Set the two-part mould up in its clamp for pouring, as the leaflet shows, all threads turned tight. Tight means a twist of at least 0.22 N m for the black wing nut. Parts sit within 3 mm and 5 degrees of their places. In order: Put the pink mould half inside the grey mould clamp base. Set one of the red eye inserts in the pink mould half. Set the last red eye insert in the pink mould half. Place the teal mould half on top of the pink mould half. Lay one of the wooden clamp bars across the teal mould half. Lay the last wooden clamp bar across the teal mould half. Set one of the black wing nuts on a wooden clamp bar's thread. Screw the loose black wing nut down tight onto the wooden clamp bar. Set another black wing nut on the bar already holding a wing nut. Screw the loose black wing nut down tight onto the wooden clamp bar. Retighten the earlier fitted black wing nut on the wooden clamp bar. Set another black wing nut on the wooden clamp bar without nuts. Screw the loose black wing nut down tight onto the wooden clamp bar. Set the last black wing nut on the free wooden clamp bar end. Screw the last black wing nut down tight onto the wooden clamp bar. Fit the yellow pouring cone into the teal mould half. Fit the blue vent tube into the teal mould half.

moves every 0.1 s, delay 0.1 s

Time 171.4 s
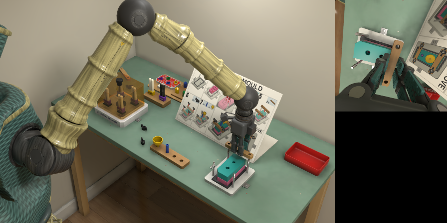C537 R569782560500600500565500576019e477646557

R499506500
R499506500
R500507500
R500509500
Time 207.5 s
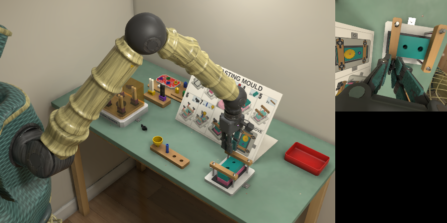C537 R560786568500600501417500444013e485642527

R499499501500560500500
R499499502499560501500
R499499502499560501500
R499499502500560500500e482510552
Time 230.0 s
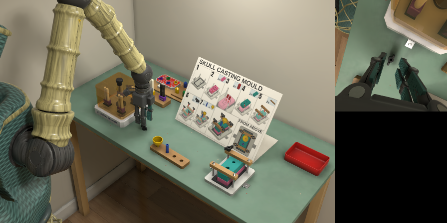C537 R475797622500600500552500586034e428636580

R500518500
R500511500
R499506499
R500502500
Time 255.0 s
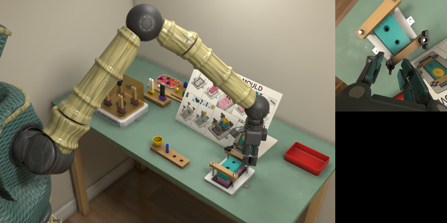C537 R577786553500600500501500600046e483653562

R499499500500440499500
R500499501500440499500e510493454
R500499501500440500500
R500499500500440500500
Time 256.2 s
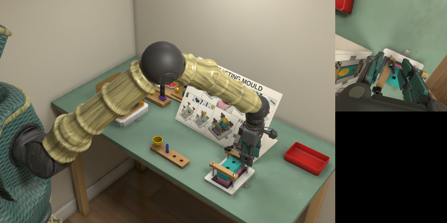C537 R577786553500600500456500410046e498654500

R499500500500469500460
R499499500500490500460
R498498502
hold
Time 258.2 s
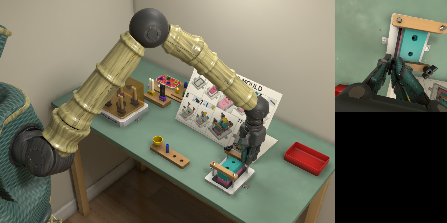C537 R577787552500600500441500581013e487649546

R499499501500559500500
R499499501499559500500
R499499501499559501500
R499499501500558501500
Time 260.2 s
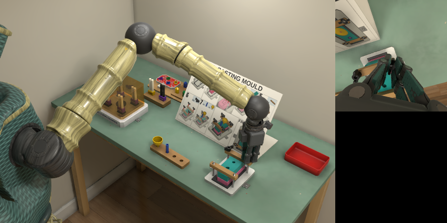C537 R578786552500600500524500403013e477689606

hold
hold
hold
R500500499500496500500
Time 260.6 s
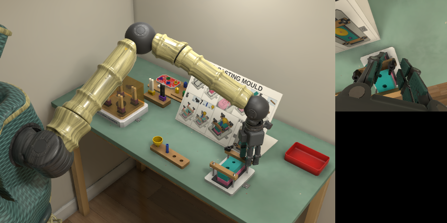C537 R577787552500600500524500403046e477689606

R500499500500477500500e501493495
R499499500500457500500
R499499500500447500500e501477484
R499498500500445499500
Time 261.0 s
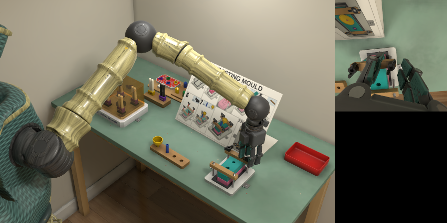C537 R578787552500600500554500416046e477686603

R499498501500444499500
R499499500499443500500e503474477
R500499500499442500500
R500499501500441500500e504474471
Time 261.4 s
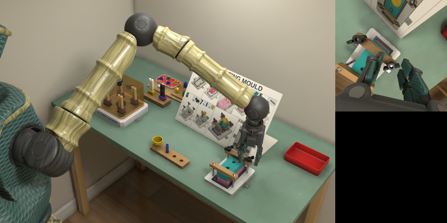C537 R577787552500600500598500483046e478674594

R499499500500441500500
R499499500500440499500
R499498500500440499500e507474462
R499498500500440500500
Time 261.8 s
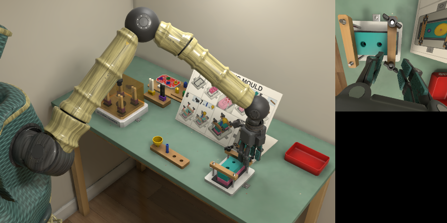C537 R577787552500600500576500565046e480663580

R500499500500440500500
R500499500500440500500
R499499500500453499460e506487467
R499499501500477499460
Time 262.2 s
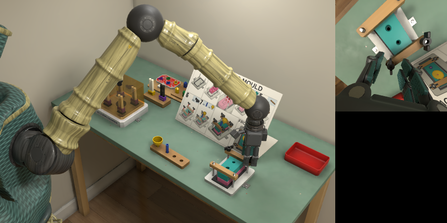C537 R577787552500600500496500600046e484653561

R499499501500494500460
hold
hold
hold
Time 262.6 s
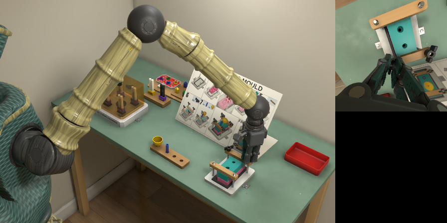C537 R577787552500600500475500597013e484652557

R499499501500512500500
R499500501500533500500
R499500501500548500500
R499500501500553500500
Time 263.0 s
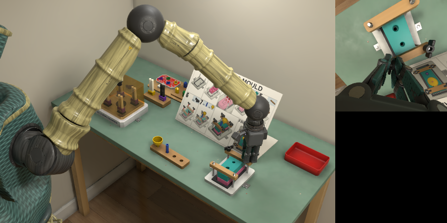C537 R577787552500600500497500600013e483653562

R499500501500554501500
R499500501500554501500e493525542
R499500501500554501500
R499500502499554500500
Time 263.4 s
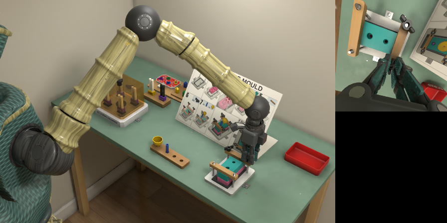C537 R577786552500600501569500572013e480661578

R499500501499553500500
R499500501500553500500e495528531
R499500501500553500500
R499500501500553501500e497528526
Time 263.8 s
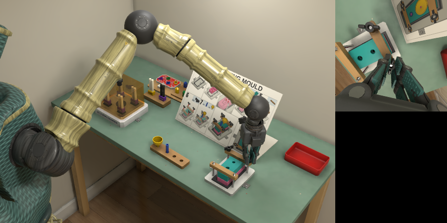C537 R577786552500600500600500501013e478672592

R499500501500554501500
R499500501500554501500e498527521
R499500501500554500500
R499501501500553500500e498526518
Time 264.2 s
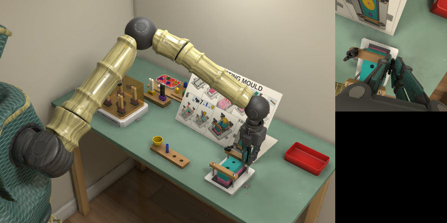C537 R578786552500600500571500430013e477683602

R499500500500542500500
R499500500500522500500
hold
hold
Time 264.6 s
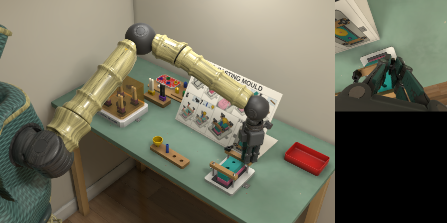C537 R578786552500600500522500402013e476690607

R499500500500500501533
hold
hold
hold
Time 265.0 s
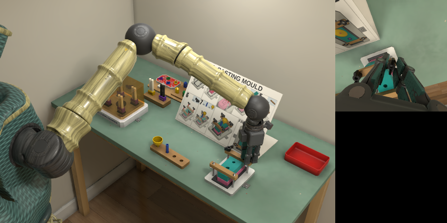C537 R577786552500600500521500402032e477691607

R500500500500497500500
R500500500500478499500e500492495
R499499500500457499500
R499498499500447500500e502477484
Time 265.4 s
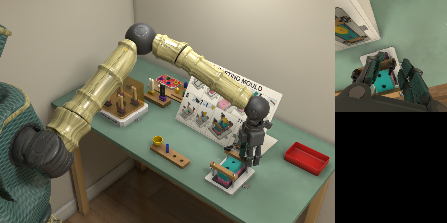C537 R578787552500600500534500406046e477689606

R499498499500446500500
R500500500500446500500e502476481
R500499500500446499500
R499498500500446499500
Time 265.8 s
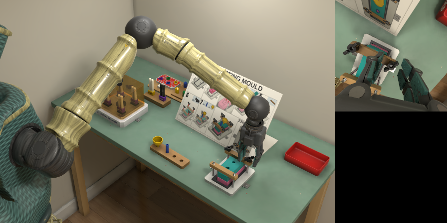C537 R578787552500600500591500458046e478679598

R499498500500445500500e503474475
R499499500499445500500
R500500500499446499500
R500499500500446500500
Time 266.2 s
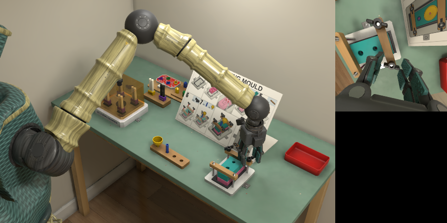C537 R577787552500600500593500537046e479668587

R499498499500446500500e506477465
R499498500500446500500
R499499501500446500500
R500499500500446500500
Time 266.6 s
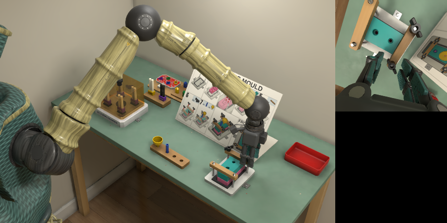C537 R577787552500600500538500593046e482658572

R500499499500449499460e507486463
R500499500500468499460
R499499501500489500460
R499499501500499500474
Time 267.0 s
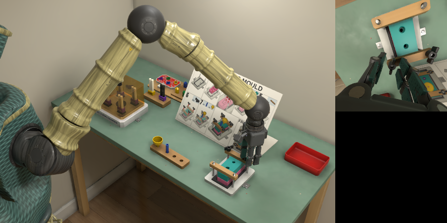C537 R578787552500600500471500596025e484652557

hold
hold
R499499499500502500500
R499499499500511500500
R499499499500521500500
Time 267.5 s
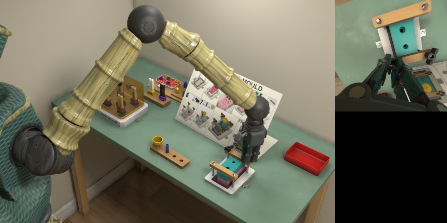C537 R577787552500600500470500595013e484652557

R500499499500527500500
R500499499499526500500
R500499499499517500500
hold
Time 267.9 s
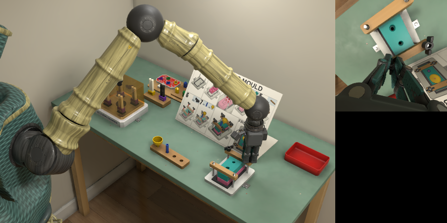C537 R577787552500600500501500600013e483654563

R500499499500504500500
hold
R499499500500503500517
R500499499
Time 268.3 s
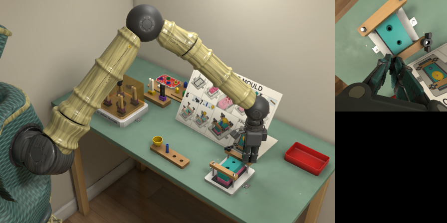C537 R577787552500600500506500600013e483654564

hold
R499500500
R499500501
R499499501500500500500
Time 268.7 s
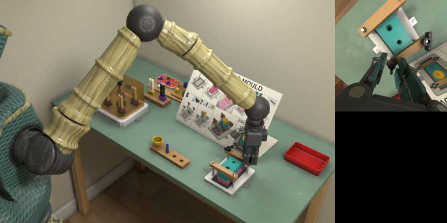C537 R578787552500600500508500600030e483655565

hold
hold
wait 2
R500495499500499500504
R499489499500498500500
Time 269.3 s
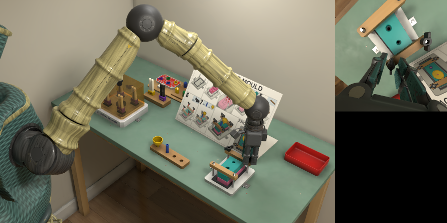C537 R577787552500600500507500600030e483655565

R498481500500496500500
R496477502500494500500
R491481507500492500500
R485489512500489500500e485490503
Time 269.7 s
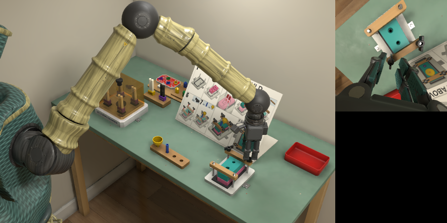C537 R577779553500600500500500600034e480651563

R477496519499485500500e482489505
R471498525499483500500e480487502
R470499524500483500500e481487500
R474501520500485500500
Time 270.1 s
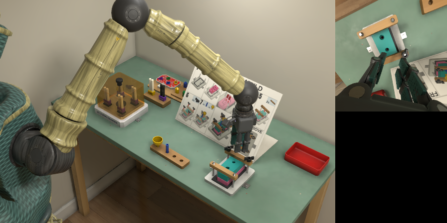C537 R567777561500600500478500598034e472646564

R482508514500489500500
R490514509500494500500
R496518504
R499517503
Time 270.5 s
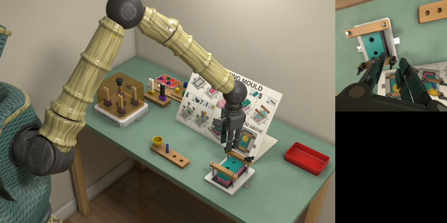C537 R560781567500600499465501594034e468643564

R499512501
R499506500
R499502500
R500501499
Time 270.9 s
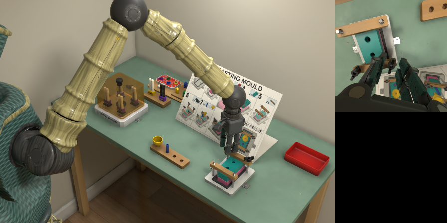C537 R560786567500600500465500594034e471646565

R500500499500500500466
hold
hold
hold
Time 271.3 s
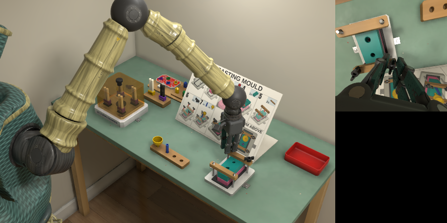C537 R560786567500600500465500594013e472646565

hold
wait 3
R499499499500511500500
R500499500500523500500
R499499500500529500500
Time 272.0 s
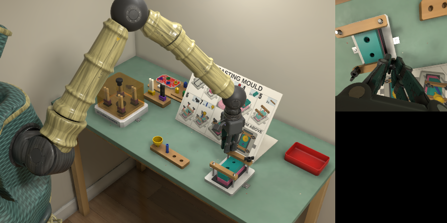C537 R560786567500600500470500595013e471646566

R499499500500527500500e492511525
R499499499500518500500
R499499500
hold
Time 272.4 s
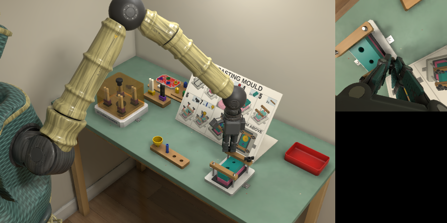C537 R560786567500600501504499600013e469649574

hold
R499499500500508501500
R499499500500515501500
R499499500499517500500
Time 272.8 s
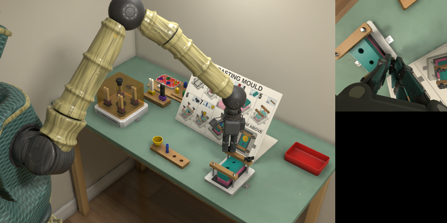C537 R560786567500600501509500600013e468650575

R499499500499517500500
R499499500500512500500
hold
hold
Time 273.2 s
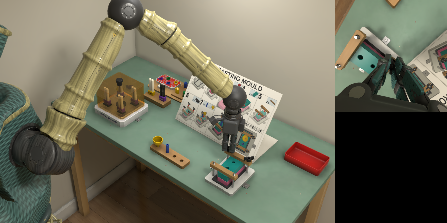C537 R560786567500600500529500596013e467652579

hold
hold
R499499500500501500517
hold
hold
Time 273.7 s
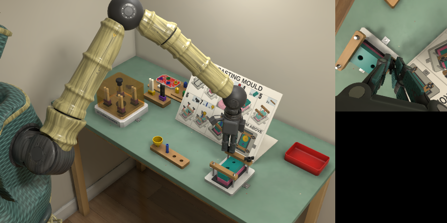C537 R560786567500600500530500596023e467652580

hold
R500500500500501500500
hold
hold
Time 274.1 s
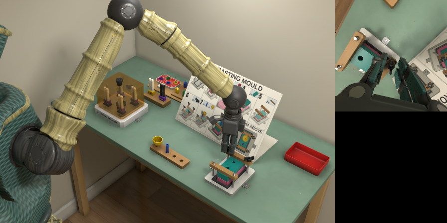C537 R560786567500600500531500595030e467652580

hold
R499495500
R499490500
R498485501
R496483504
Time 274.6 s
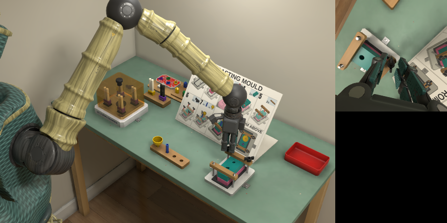C537 R560784567500600500531500595030e466651580

R492483510500499500500
R487484516
R479487525500499500500e474495514
R473490533500498500500e469497518
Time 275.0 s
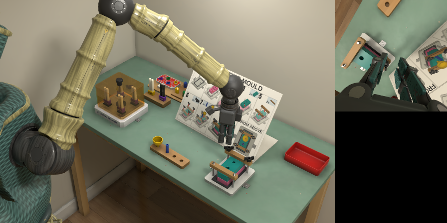C537 R556777572500600500530500595030e460648581

R469492539500498500500
R467492541500498500500
R465492542500498500500
R465492543500498501500e462500517
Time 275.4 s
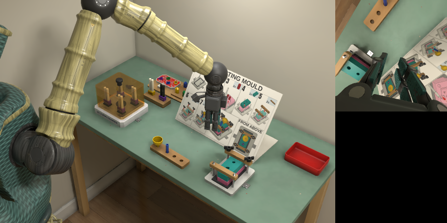C537 R543773589500600500527500596030e445647588

R466492543500497501500e463502517
R466493543500497500504e464502514
R466493542e470496504
R466493542501498500500e477491495
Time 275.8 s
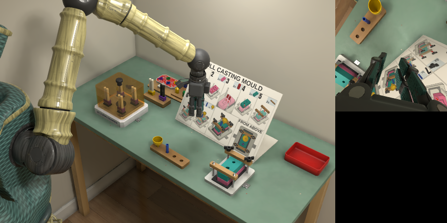C537 R528770608500600499524501597034e429648596

R466493542501497501500e485486487
R466492543e490485483
R466492543500498501500e492487484
R466492543500498500500e492490488
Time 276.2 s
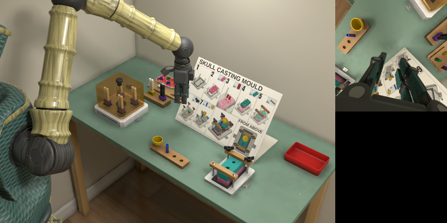C537 R514767626500600500521500598034e420643592

R466493542501498500500e494492490
R466493542501498501500e497493491
R466493541501498501500e499495493
R467493542501497500500e501496495
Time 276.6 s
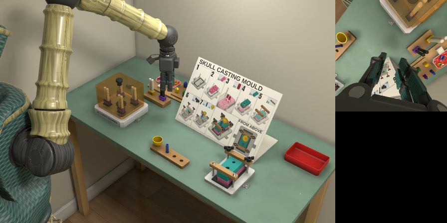C537 R499764644500600500518500598034e416640588

R466494542500497500500e498500500
R466495543500498501500e501502502
R466497543500498501500e505502502
R466498542501498501500e505504505
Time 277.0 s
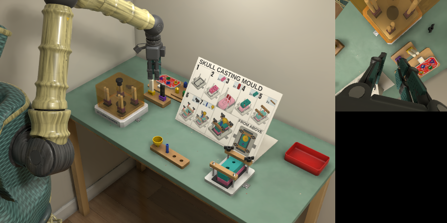C537 R485762663500600499514501599034e415640588

R466501542501498500500e504507508
R466504543501498500500e504510512
R469512540501498501500e509512515
R472522535500498501500e511516518
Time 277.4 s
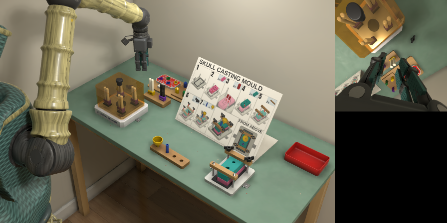C537 R470763681500600500511500599034e417643592

R476533530500498500500e509520522
R478541527501498500500e513522523
R480544525e512524524
R483544521501499501500
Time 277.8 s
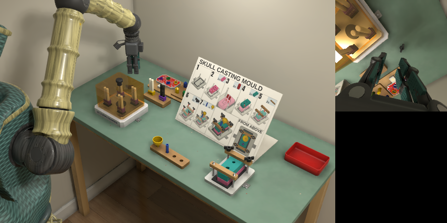C537 R460777694500600499508501600034e421651601

R485540518e504525522
R487534515500499500500e511521516
R491524511e511516511
R495517507501500500500
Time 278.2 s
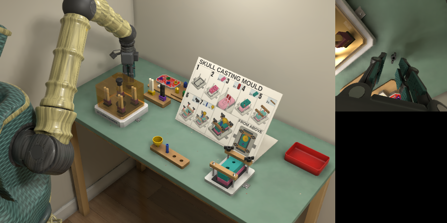C537 R454793702500600499507501600034e424662610

R496510504
R497505503
hold
hold
